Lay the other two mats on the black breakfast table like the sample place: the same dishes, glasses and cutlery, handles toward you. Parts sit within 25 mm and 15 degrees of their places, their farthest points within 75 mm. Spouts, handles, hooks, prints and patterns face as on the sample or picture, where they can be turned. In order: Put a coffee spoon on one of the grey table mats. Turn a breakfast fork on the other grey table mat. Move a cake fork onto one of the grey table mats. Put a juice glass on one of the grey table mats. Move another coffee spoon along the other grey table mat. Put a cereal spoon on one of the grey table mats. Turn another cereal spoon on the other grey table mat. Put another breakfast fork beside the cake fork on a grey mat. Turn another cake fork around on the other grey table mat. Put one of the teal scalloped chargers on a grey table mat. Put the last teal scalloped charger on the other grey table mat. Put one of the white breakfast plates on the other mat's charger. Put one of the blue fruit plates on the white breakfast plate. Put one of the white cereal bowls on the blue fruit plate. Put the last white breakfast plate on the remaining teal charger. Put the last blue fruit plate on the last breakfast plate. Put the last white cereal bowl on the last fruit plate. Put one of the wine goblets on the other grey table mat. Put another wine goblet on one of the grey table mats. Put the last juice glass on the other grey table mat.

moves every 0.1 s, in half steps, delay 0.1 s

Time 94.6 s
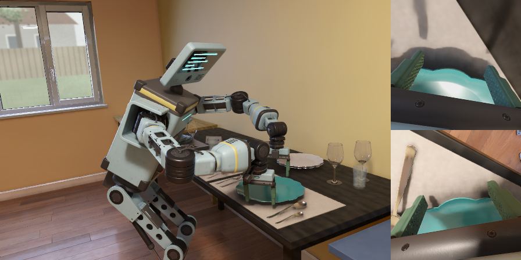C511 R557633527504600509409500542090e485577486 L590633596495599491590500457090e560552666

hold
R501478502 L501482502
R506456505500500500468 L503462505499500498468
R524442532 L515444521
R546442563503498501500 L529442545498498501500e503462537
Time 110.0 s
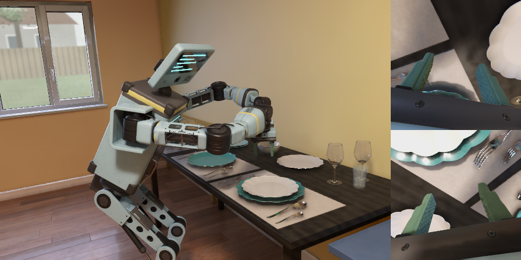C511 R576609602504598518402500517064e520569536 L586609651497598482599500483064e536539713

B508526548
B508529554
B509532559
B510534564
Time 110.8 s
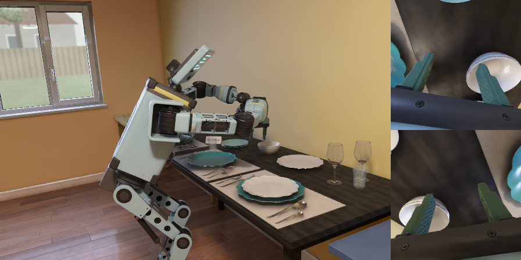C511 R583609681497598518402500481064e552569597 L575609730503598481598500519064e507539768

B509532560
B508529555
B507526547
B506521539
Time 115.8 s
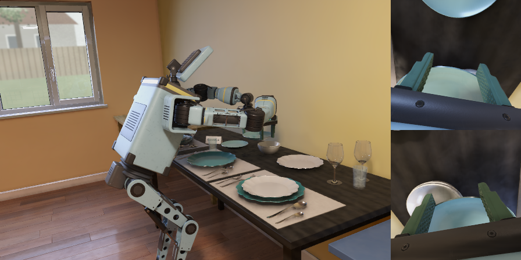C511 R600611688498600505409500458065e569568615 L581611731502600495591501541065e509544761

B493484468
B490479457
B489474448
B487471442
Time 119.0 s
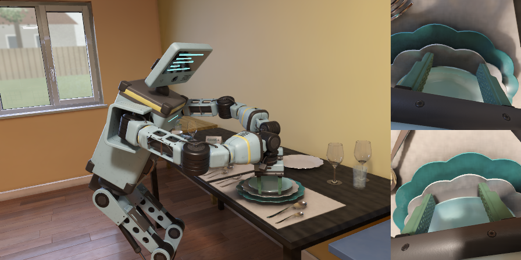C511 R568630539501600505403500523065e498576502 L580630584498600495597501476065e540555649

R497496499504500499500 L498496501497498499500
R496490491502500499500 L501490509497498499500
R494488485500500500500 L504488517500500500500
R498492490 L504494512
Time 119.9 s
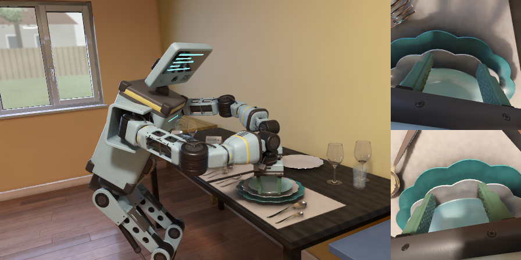C511 R567628537501600506403500523064e496576500 L580629586498600494597500477064e540554652

R500466500 L502464499
R501444502 L500442500
R502430506503500501482 L497428499498500501482
R506418515509498499500 L497414495496500501500
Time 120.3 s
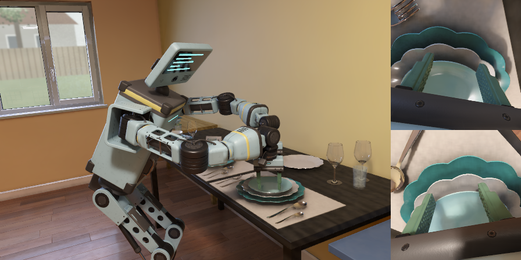C511 R567621537502600506403500523064e497573500 L580622586499600494597500477064e541550653

R507418524512496496500 L496412491493498500500
R509432528515496497500 L493432483485496503500
R508450526515498497500 L488458476480494506500
R506474515509498499500 L493482483486496505500
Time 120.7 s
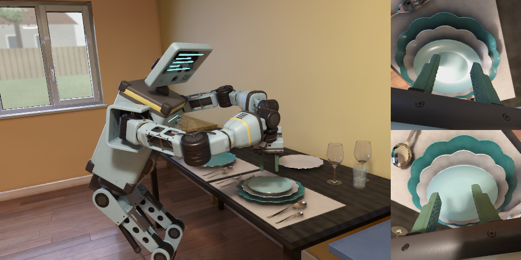C511 R569603542503599516402500520046e499566501 L579603583497599486598500479046e540541658

R502492506
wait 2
L500500500
hold
B502501506
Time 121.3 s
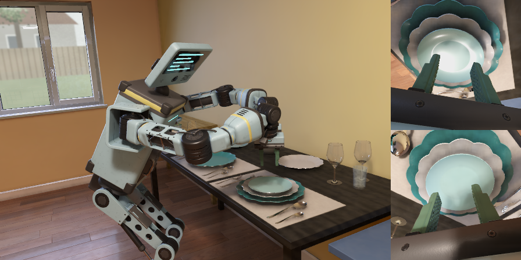C511 R570601544503598518402500520046e499566501 L578601582496598482598500481046e541541658

B505501515
B509502526
B513503536
B517504545
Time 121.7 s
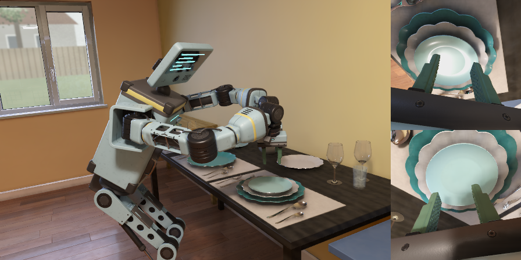C511 R575601550503598518401500515046e507566504 L582601588497598481599500485046e541541663

B520505554
B522506561
B524506567
B526506572
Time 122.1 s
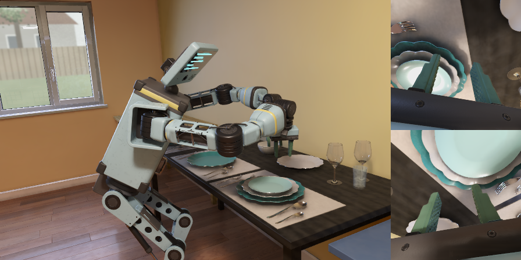C511 R593601574500598518400500499046e533566519 L593601614500598481600500501046e541541681

B527507575
B527508577
B527508578
B527508578
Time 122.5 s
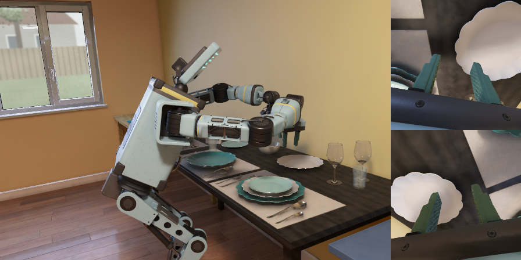C511 R611601614495598518403500477046e565566546 L603602652504598482597500524046e536541706

B527507575
B526506570
B524506565
B521506559
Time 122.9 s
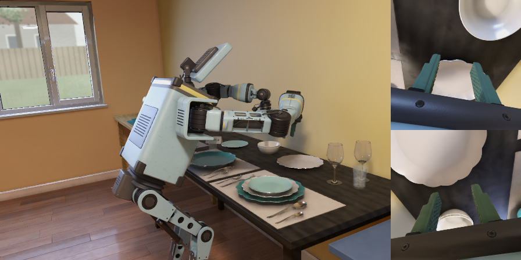C511 R620601657491598516411500455046e590566580 L603602692508598483589500545046e526541729

B518505552
B515504543
B512503533
B508501523
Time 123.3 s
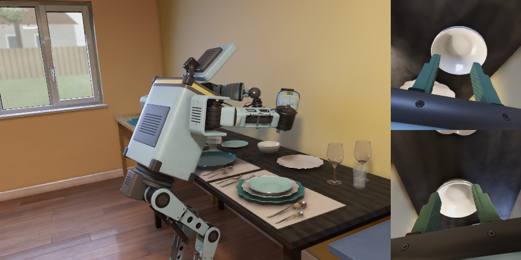C511 R619601688489598514419500441046e603566608 L597602720511598485581500559046e515541744

B504500513
hold
hold
hold
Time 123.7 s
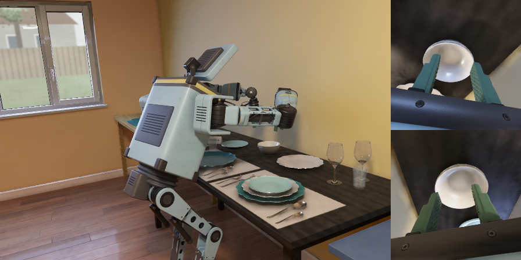C511 R618601696488598514422500437046e606566615 L594602728512598485578500563046e512541747

hold
hold
R504524495496502498500 L501524497504502502500
R505550489493502493500 L502550496509502506500
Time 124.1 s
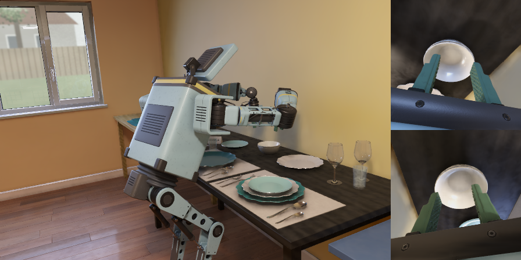C511 R618602696489598514422500438046e606566615 L594602727512598486578500563046e512541747

R505574489493502493500 L504574495509502506500
R504582492494502495500 L504582495506502505500
R502576496 L502576499
R500558500 L500558500
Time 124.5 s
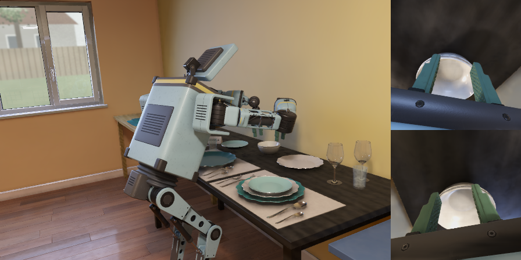C511 R619618694493599509421500439046e605572614 L595618726507599491579500561046e516548743

R500540500 L498542501
R498528501 L502530499
R493516507 L507516493
R489506515501498502500 L511504485499502498500
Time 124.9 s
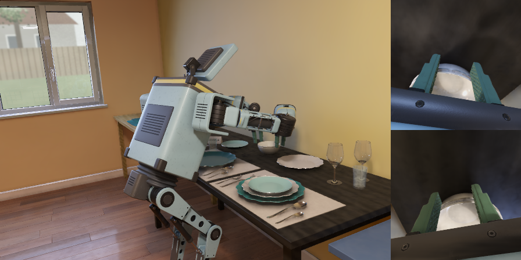C511 R619626694493599509421500439046e604576614 L595627726507599491579500561046e517554742

R488498518 L514500481499504498500
R489498515503498501500 L511500485499502498500
R487498514504496502500 L510500486
hold
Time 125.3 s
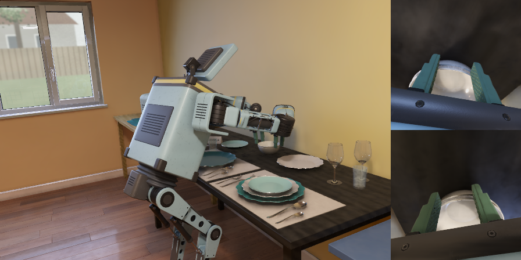C511 R618627696493599509421500438047e604577616 L597627724507599491580500560047e518555740

hold
R487492514 L510492486495502496500
R487486514504498502500 L510488486
R487486514 L509488484
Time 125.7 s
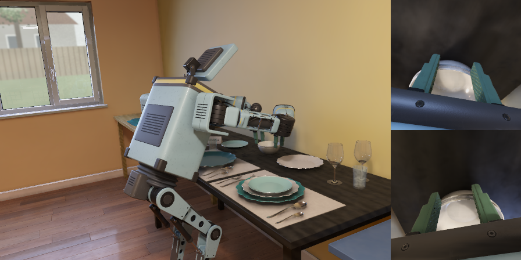C511 R618626696493599509421500439047e604577616 L597626724506599491580500560047e518555740

R486490512
hold
L509494484
hold
hold
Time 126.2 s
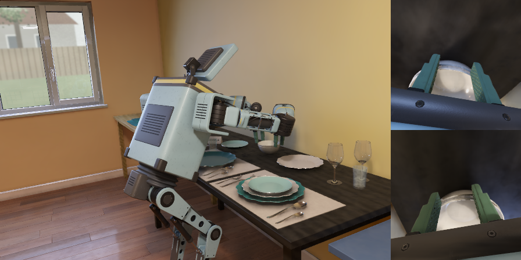C511 R618625696494599509421500439047e604576616 L597626724506599491580500560047e518554740

hold
hold
hold
hold
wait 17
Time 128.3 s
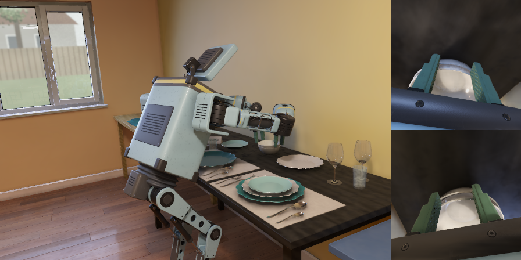C511 R618625696494599509421500439047e604576616 L597625724507599491580500560047e518554740

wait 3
R485478513 L507478485
R485458513505498504500 L506458484
R486434512 L509434482
R489422505 L510422476
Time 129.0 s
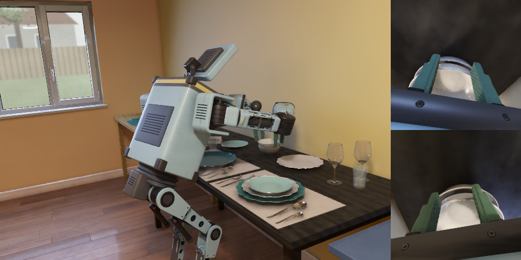C511 R618621696494599509421500439047e604574616 L597622725506599491580500560047e518552740

R493430493505494504500 L513428462
R496448483 L513448452496498498500
R494472492 L513470459
R489488505
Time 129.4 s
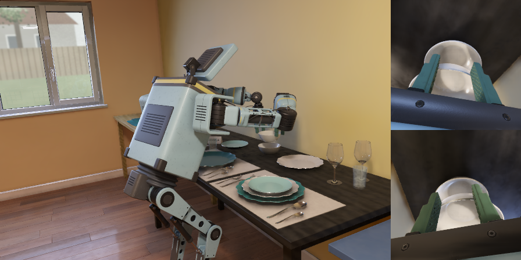C511 R619607692493599509421500438047e606568613 L598607720506599492580500560047e519544737

R487496514502496503500
hold
L507496483497500495500
hold
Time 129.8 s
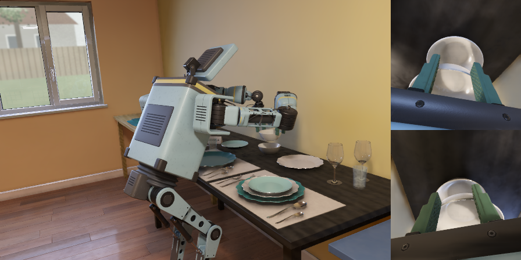C511 R620606692493599508421500438047e606568613 L598607720506599491579501561047e519544737

hold
B499500499
B496498493
B489495483
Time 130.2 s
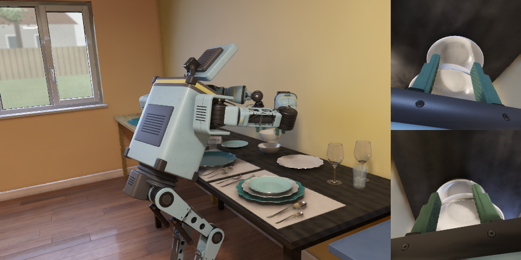C511 R620606691493599508421500438047e606568613 L598607719506599492580500561047e519544737

B481493470
B474490458
B468487448
B462486440
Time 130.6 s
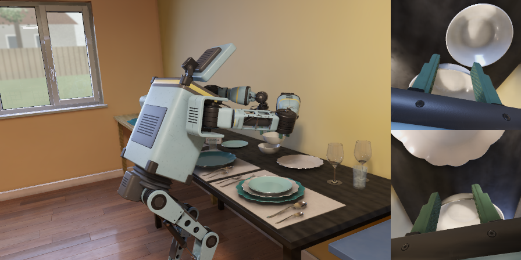C511 R619606667494599509415500447047e599568594 L601607697505599491585500552047e523544726

B457485433
B454484428
B453483426
B453483425
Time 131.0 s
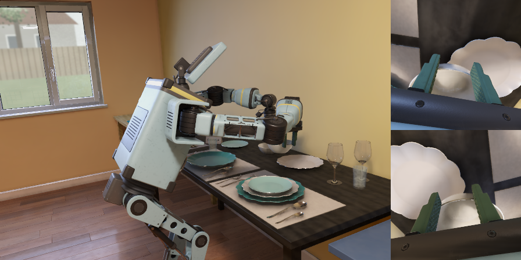C511 R611606618496599510406500465047e577568553 L599607652503599490594500533047e529544697

B454484426
B456485429
R492496520 B459486435
B464487443
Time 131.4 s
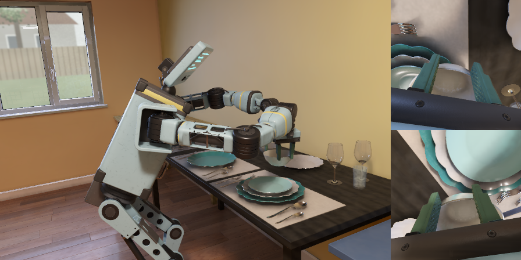C511 R591606570499599511401500487047e543568513 L587607605501599490599500511047e529544665

B470488452
B477491462
B484494474
B492497487
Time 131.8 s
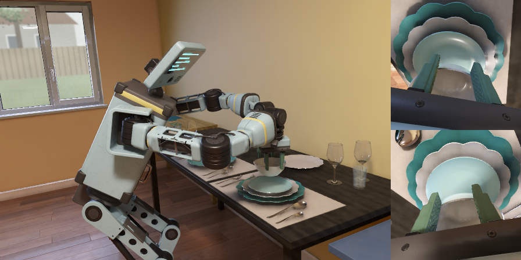C511 R573606543500599511400500501047e515568492 L574607578500600490600500497047e524544643

hold
hold
hold
hold
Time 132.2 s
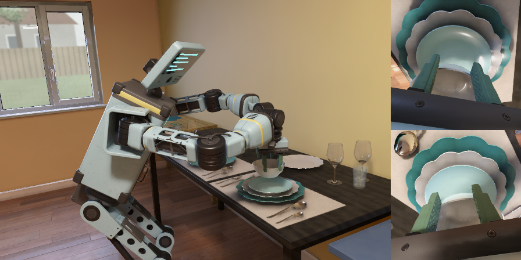C511 R572606541500599511400500502047e511568489 L573607576499599490600500496047e523544640

hold
hold
hold
R505518525504494499500 L502518492493498500500
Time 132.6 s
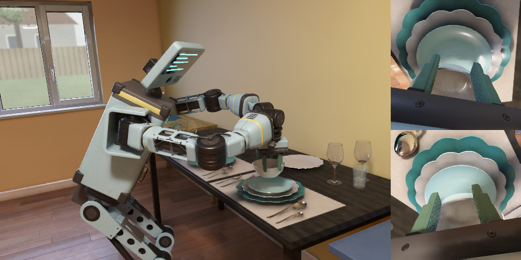C511 R572606541500599511400500502047e511568489 L573607576499599490600500496047e523544640

R511538534 L504538499
R510548532506494501500 L504548499494498499500
R505546525 L502544492494498499500
R501538519 L497534485
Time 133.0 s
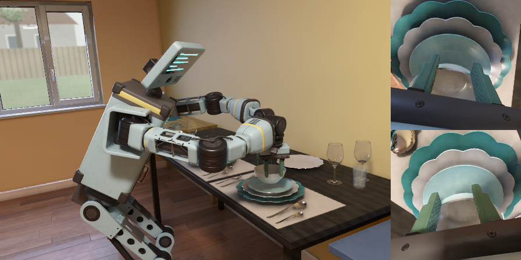C511 R574615543500599511400500500047e512571492 L574615579499599489600500498047e524548642

R497526517 L496526483
R497518517 L497518485
R499512516 L495512486
R497504507504500499500 L497502495496498501500
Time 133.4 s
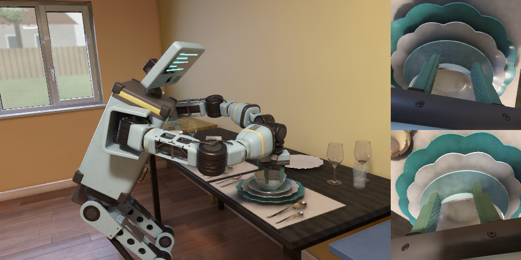C511 R574621544500599511400500500047e511574492 L574621579500599489600500498047e524552642

R498496497502500499500 L498496504497498499500
R500490486 L499490513499498498500
R500488483500500500500 L500488517
R499494488 L501492512
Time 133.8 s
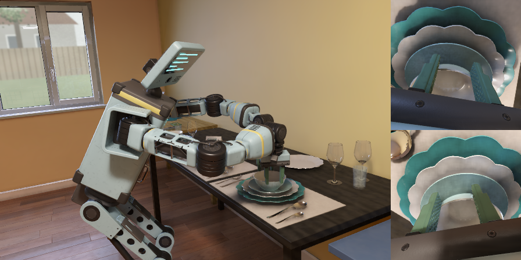C511 R574620542500599511400500500046e511574491 L574620581500599489600500500046e525551644

R499498496
hold
hold
hold
R500484500 L500484500
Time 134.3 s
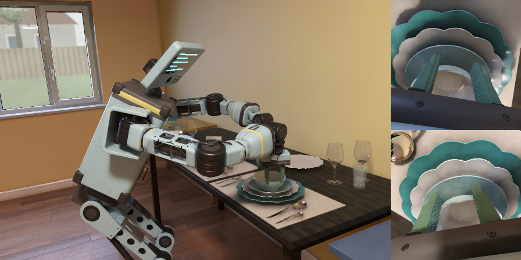C511 R573619541500599511400500500046e510573490 L574620582500599488600500500046e525550646

R500468500500502500530 L500468500501500502530
R500458500 L500458500
R500458500 L500460500
R500472500 L500472500
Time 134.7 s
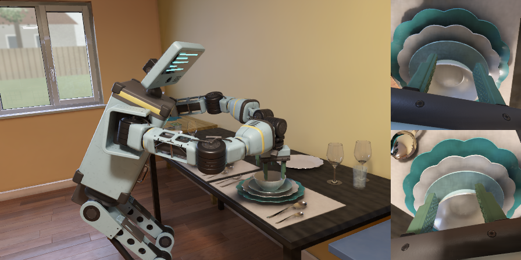C511 R573612541500599511400500501070e511570490 L574613582500599489600500500068e524546646

hold
hold
hold
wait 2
B503500504
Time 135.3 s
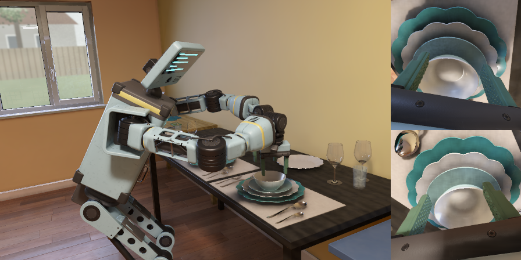C511 R573610541500599511400500501076e511569490 L574610582500599489600500500076e524545646

B512498514
B524497529
L507504500500500500500 B536496544
B546495555
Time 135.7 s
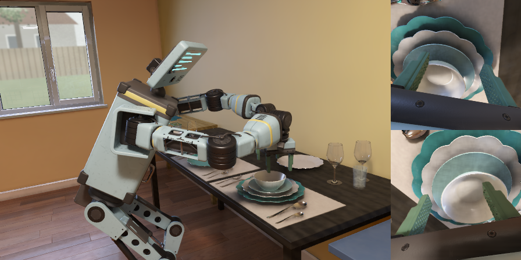C511 R583610549500599511400501495076e521569493 L581610590501599489600500506076e527545650

B554495564
L501502502 B558495569
B558495569
R499500503 B555495567
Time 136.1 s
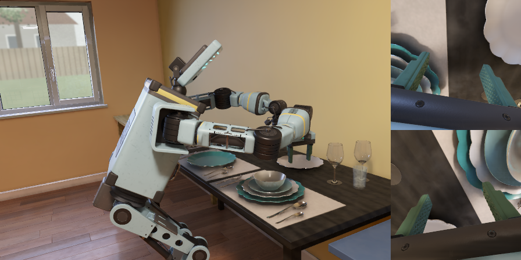C511 R613610580497599511403500475076e561569512 L603611620503599489597500525076e537545667

B550496561
B542496551
B532497539
B520498525
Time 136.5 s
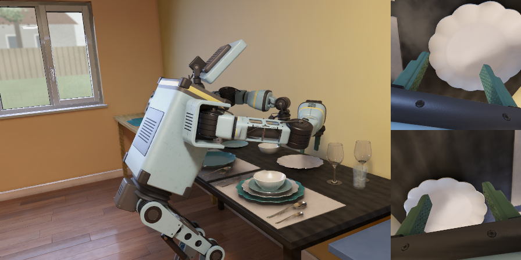C511 R634610612495599510409500458076e596569538 L617611650504599490591500542076e544545685

hold
hold
hold
hold
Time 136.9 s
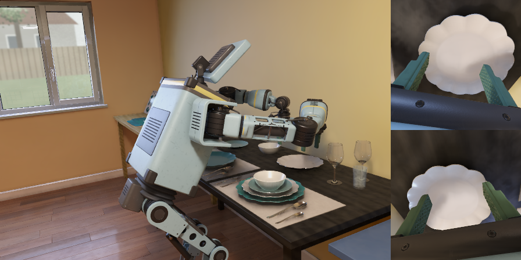C511 R636610618495599510410500456076e604569545 L618610654505599490590500545076e545545690

hold
hold
hold
hold
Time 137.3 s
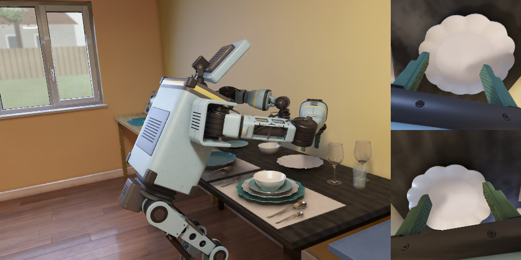C511 R636610618495599510410500456076e603569544 L618611654505599490590500545076e545545690

hold
R516500501503498501500 L500500522497498499500
R531500503504494502500 L501500543496496498500
R542500505505492504500 L501500560493494497500
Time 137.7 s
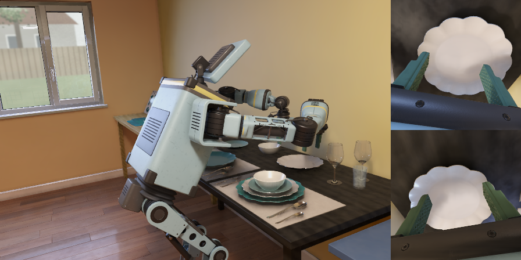C511 R639610618495599511411500455076e603569545 L618610658505599489589500546076e544545691

R548500506507492503500 L500500566492492496500
R544500504507494503500 L499500562492492496500
R536500502506496501500 L499502547495494496500
R520500501503498501500 L499502527
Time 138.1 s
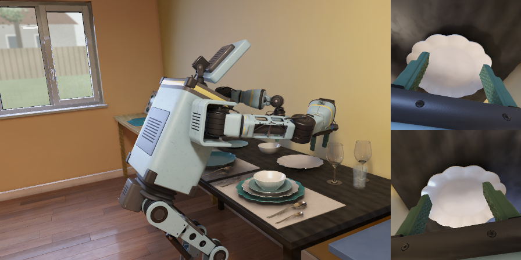C511 R648610619491598515413500450076e604568551 L618610671509598484586500550076e540546701

hold
hold
hold
hold
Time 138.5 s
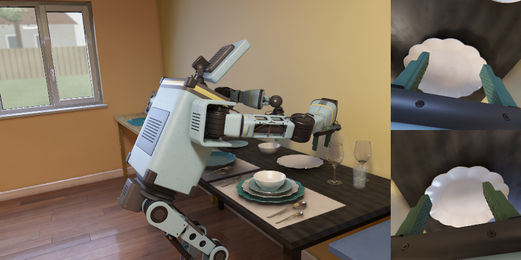C511 R649610619491598516414500450076e604567552 L618611673510598484586500551076e539546703

hold
hold
L501498497
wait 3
R499524496492498496500 L497524499506500505500
